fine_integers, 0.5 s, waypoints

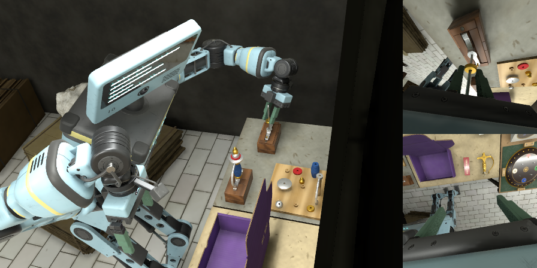R 288 -422 489, 0 0 -100, 0 -100 0, 110. L 455 369 126, -29 -35 -89, 77 -63 -1, 26. Base. Camera 634 -895 1187, -26 71 -65, 96 23 -13
28844,-42151,48906,-31410,-12,-24,11000,45545,36894,12567,26031,12367,-6235,2574,0,0,0

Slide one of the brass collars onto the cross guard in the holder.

28858,-42175,48917,-31411,-11,-22,11000,45514,36880,8668,26036,12367,-6206,1620,-1,10,0
